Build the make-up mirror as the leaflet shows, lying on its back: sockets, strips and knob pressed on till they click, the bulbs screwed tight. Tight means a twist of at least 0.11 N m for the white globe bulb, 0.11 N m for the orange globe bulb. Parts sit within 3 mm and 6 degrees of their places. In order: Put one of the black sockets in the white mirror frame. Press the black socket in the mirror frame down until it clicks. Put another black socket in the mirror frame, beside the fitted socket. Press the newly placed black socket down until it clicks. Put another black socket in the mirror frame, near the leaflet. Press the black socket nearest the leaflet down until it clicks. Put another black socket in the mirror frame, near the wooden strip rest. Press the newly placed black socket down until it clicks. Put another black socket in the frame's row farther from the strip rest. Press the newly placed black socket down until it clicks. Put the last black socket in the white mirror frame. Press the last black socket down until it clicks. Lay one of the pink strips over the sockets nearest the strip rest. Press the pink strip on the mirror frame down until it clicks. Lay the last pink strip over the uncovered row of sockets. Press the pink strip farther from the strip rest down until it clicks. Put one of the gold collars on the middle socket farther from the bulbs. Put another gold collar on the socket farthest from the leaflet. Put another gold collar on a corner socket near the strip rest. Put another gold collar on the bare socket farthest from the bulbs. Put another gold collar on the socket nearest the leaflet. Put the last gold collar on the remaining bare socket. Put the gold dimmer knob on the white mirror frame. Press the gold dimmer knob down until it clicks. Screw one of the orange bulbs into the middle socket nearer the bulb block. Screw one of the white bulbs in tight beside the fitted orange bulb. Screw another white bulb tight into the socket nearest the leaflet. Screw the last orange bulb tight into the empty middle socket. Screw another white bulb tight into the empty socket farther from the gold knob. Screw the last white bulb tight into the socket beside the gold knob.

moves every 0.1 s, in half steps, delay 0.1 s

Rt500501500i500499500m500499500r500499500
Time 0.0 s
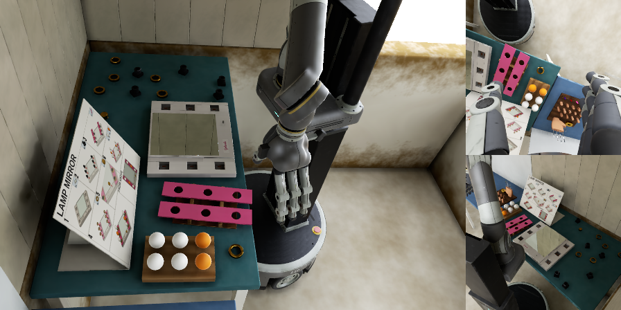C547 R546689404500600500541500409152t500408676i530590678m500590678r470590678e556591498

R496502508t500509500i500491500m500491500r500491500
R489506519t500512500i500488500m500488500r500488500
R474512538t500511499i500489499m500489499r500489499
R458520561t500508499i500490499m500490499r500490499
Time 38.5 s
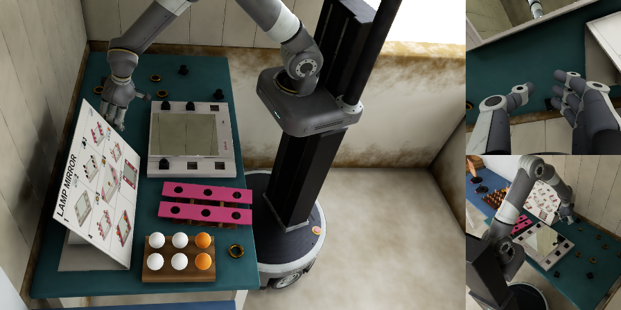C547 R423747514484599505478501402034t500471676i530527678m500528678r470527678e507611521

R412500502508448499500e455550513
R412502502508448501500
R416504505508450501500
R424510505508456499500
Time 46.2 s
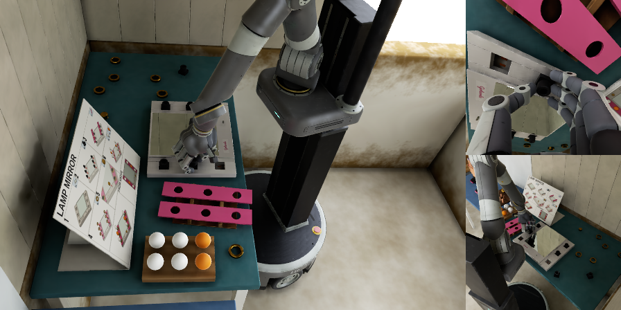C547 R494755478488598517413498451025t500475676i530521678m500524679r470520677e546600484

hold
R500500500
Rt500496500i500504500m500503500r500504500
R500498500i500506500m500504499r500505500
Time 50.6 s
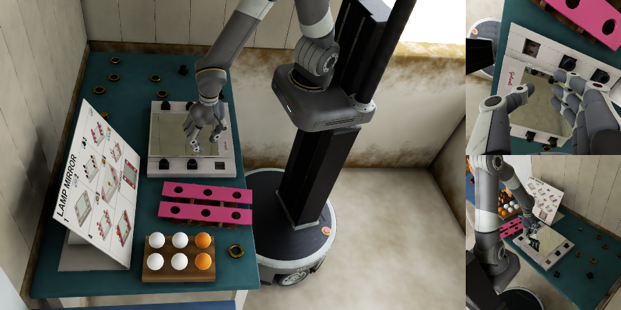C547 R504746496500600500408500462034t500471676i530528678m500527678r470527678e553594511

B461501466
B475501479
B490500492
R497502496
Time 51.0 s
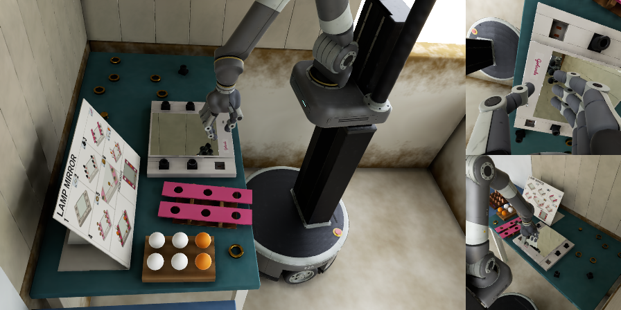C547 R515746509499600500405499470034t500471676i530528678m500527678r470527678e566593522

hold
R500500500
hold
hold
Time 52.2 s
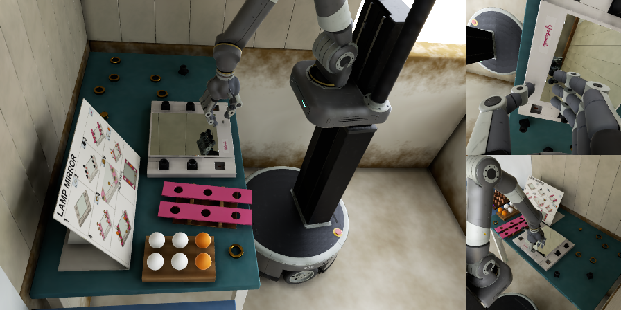C547 R514746530500600500405500470034t500471676i530528678m500527678r470527678e565592530

R500500605
R500502605
R500502605502498500500
R500502605
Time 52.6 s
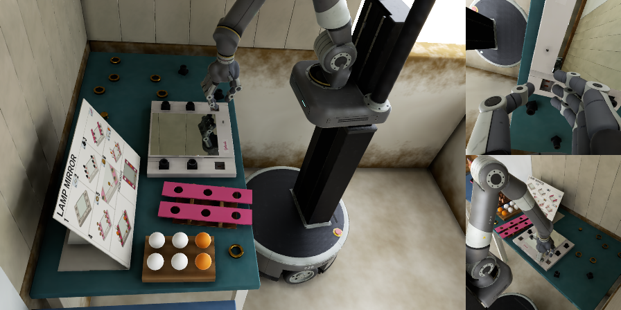C547 R514747553500600500405500469034t500471676i530528678m500527678r470527678e564592540

R500502603
R499506597500500500500
R499514585
R499522553
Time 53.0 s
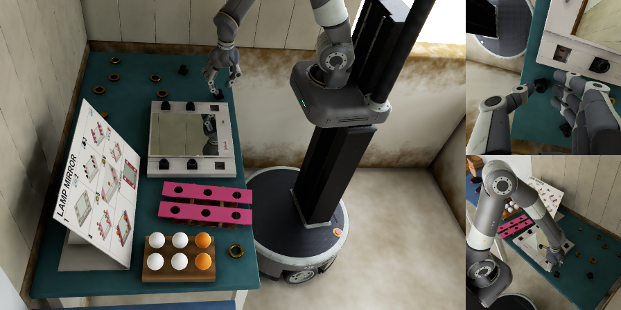C547 R514748575500600499405500469034t500471676i530528678m500527678r470527678e561594551

R498526518
R498518500502500500500
hold
hold
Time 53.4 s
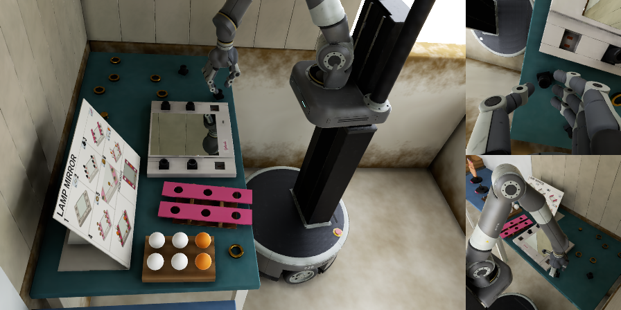C547 R514752580500600500405500469034t500471676i530528678m500527678r470527678e556597556

hold
hold
R500514500500502500500
R500530500i500499500
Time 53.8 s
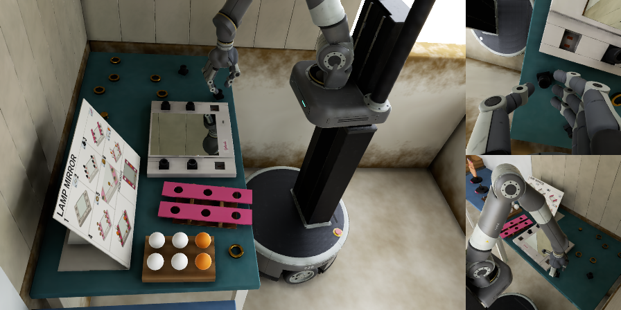C547 R514752580500600500405500469034t500471676i530528678m500527678r470527678e556597555

R500536500500502500500t500504499i500498499m500498499r500499499
R498530500t500503500i500496500m500496500r500497500
R500518500t500505500i500495500m500495500r500496500
Rt500504500
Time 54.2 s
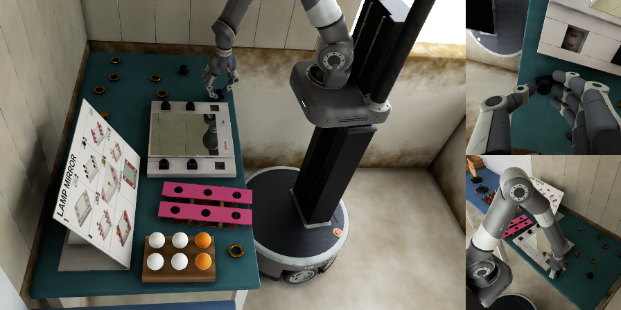C547 R514759580500600500405500470029t500473676i530525678m500525678r470526678e550601558

R502502500t500504500i500496500m500496500r500496500
Rt500501500i500499500m500499500r500501500
Rt500504499i500498499m500498499r500499500
R500500500t500508497i500497498m500495498r500497499
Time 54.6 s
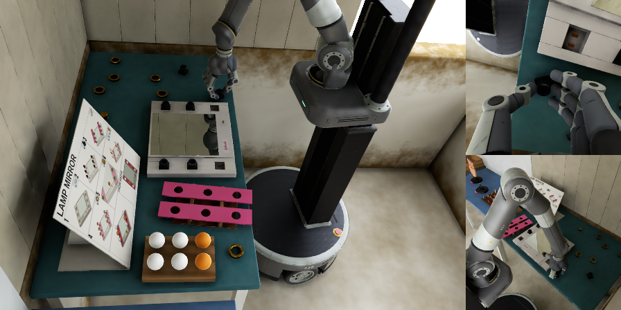C547 R514760580500600500405500470024t500476676i530521678m500523678r470523678e550601558

R500498500t500510496i500496498m500494498r500495498
R500488500r500496499
R499474496500504498500i500497500m500491498r500497500
R495466478497512496500t500507498m500490497r500498500
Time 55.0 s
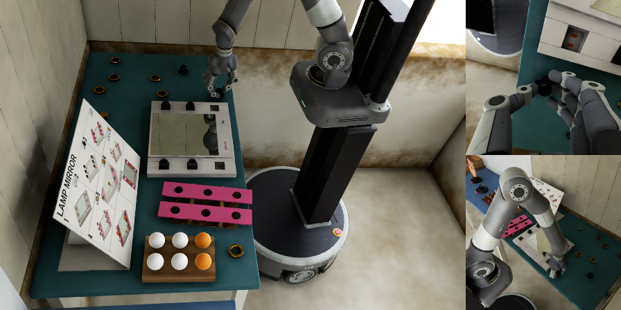C547 R514758580500600500404500470022t500480674i530518676m500524678r470519676e551600558

R490464459495522493500
R489470449492528489500i500499500m500489497
R489478447492530489500i500499500r500499500
R488480445494532487500m500488497
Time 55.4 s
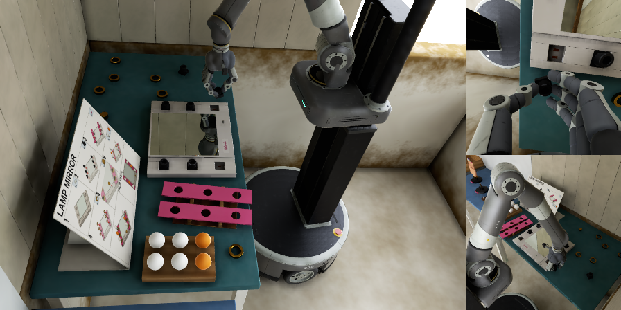C547 R512751571506600495401505488021t500480674i530516676m500524678r470518677e554597551

R488482445494532487500i500499500
R488488445494530487500e490506469
R489496451494526489500
R492510469497516492500
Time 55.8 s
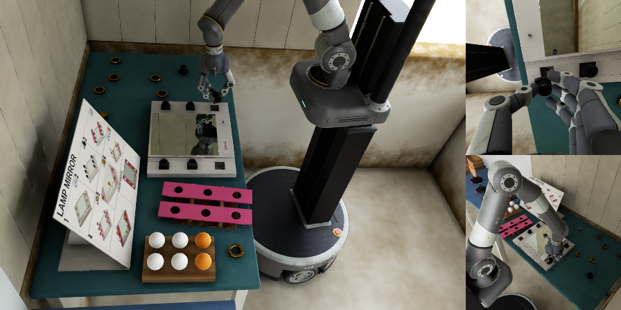C547 R510748558514598489402515511021t500480674i530515676m500524679r470517677e553598544

R497520490
R500516498
hold
hold
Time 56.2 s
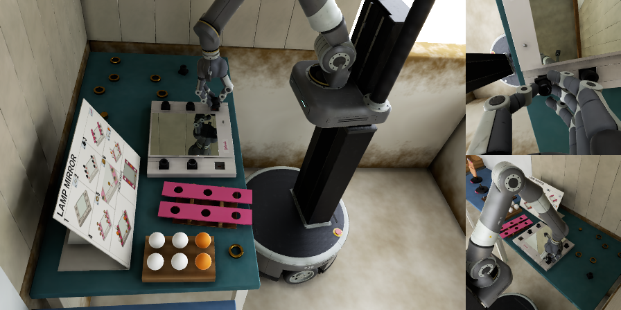C547 R509751555516598488403518516021t500480674i530515676m500524679r470517677e549600542

R500500502t500506499
R500500502500502500500
hold
Rt500506498m500490497
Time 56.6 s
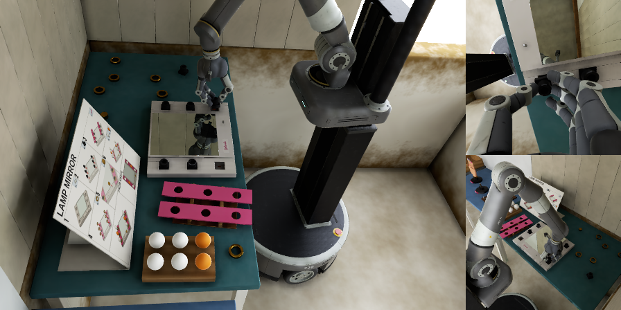C547 R509751556515598487403517516021t500479675i530515676m500524679r470517677e549600543

Rt500504499i500501501m500491498
R500500500500500502500t500502500i500502501m500492498r500502501
R502506500503506508500t500501500i500502501m500493498
R504510497506512511500t500501500i500502501r500503501
R504510497505510509500m500494498
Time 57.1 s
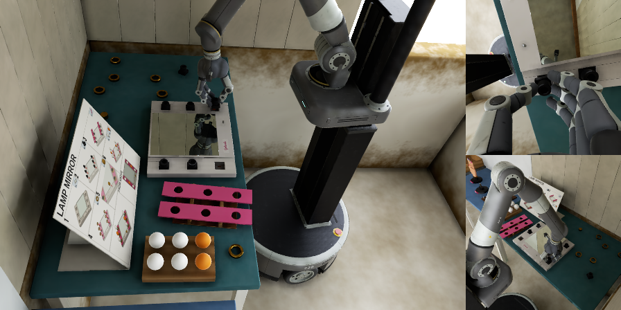C547 R510751556513598488403515518022t500478676i530516677m500523679r470518677e550600543

R500508500t500501499i500502500m500495498
R494506503500500502500
R493502505500500502500i500501500m500496499r500501500
R498502502507500507500t500503499m500495499
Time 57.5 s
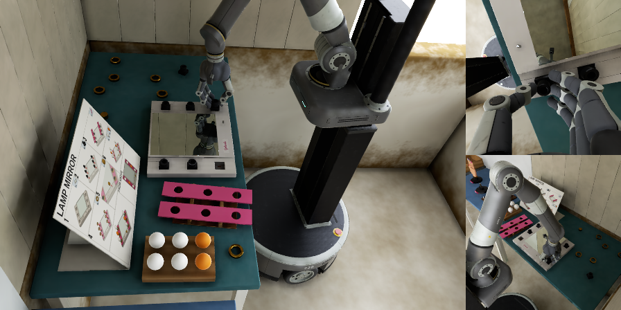C547 R509753556508599490403510523023t500477676i530518678m500523678r470520678e550600542

R506504497512500514500t500506499i500498500m500494499r500499500
R509504493512500516500t500510497i500496499m500492498r500497499
R509504493512500514500t500508497i500497499m500494498
R507506493510500511500t500501499i500501500m500497499r500500499
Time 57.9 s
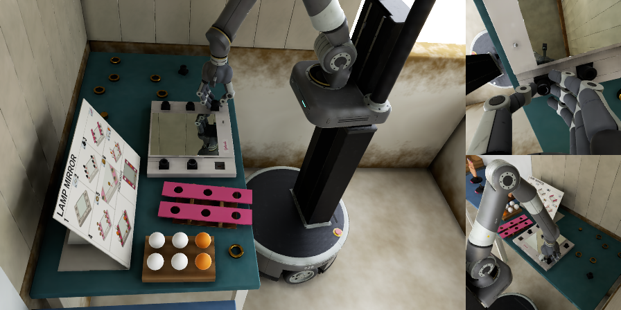C547 R510754555499600497403500523022t500478676i530517677m500523679r470519677e553598540

R505506493507500507500t500497501i500504501m500500499r500503501
Rt500496501r500503501
Rm500499500
R502500502500500500500i500501500m500499500
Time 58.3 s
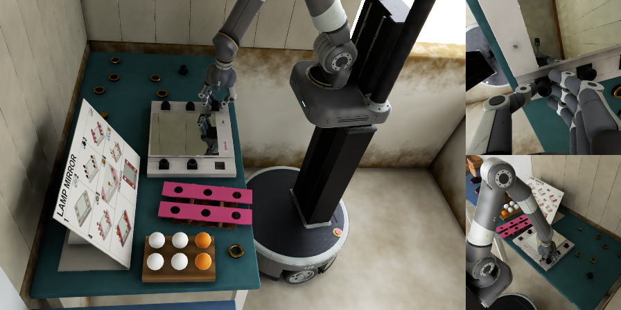C547 R511755554493600502403493523024t500477676i530519678m500524678r470520677e555597537

hold
R500500500
Rm500498500
hold
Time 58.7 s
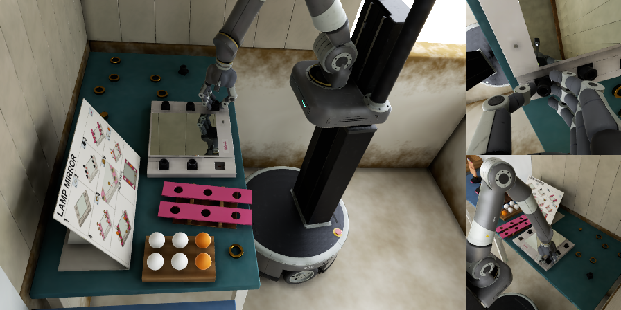C547 R511755554493600502403493523026t500476676i530520678m500524679r470521678e555597537

Rm500499500
Rt500496500i500504500m500503500r500504500
R500498500i500505500m500505500r500505500
R500496500i500504500
R498490500499500492500i500504500m500502499
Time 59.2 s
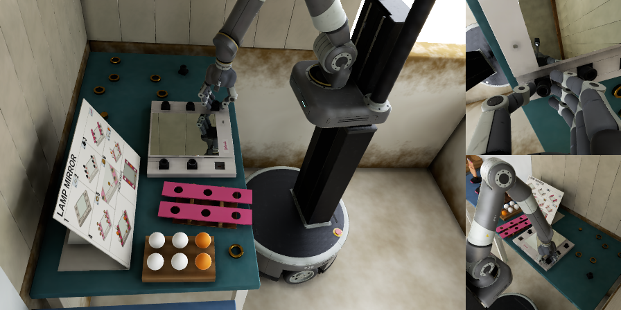C547 R511755554493600502403493523029t500473676i530522678m500526679r470523678e555597537

R496482501496500486500t500505499i500496500m500494499r500496500
R496478501497500490500
R500478502t500505500
R500482500t500504500i500496500m500495500r500496500
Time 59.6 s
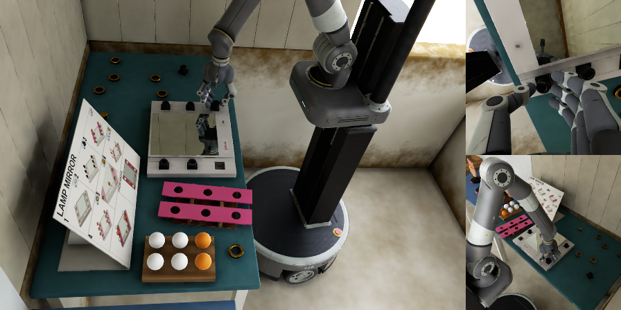C547 R510751554500600500403500523026t500475676i530522678m500524678r470523678e556596536

R500490498t500504500i500496500m500496500r500496500
R498496500t500505500i500496500m500496500r500496500
R500498500i500496500m500495500r500496500
Rt500504500i500496500r500496500
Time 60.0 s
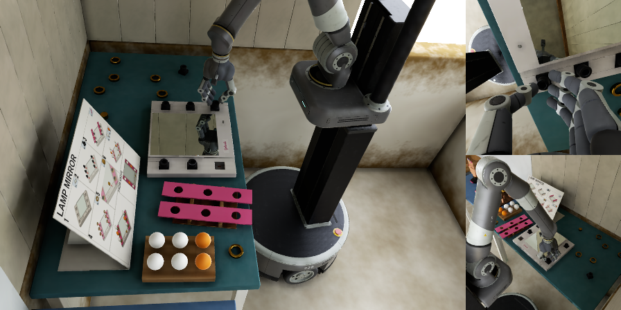C547 R510749554500600500403500523016t500479676i530517678m500519678r470518678e559595536

Rt500504500i500496500m500495500r500496500
R500504500t500504500i500496500m500495500r500496500
R500508500t500504500i500495500m500495500r500496500
R500510500t500504500i500495500m500495500r500496500
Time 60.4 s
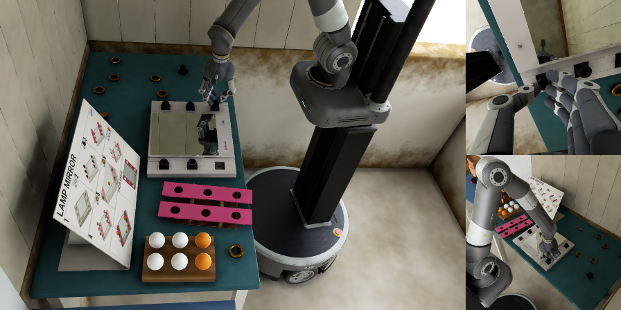C547 R510749554500600500403500523007t500484676i530513678m500513678r470514678e558595536

R500514500t500504500i500495500m500495500r500496500
R500518502t500504500r500496500
R502522500t500504500r500496500
R502524500t500503499m500499500r500499500
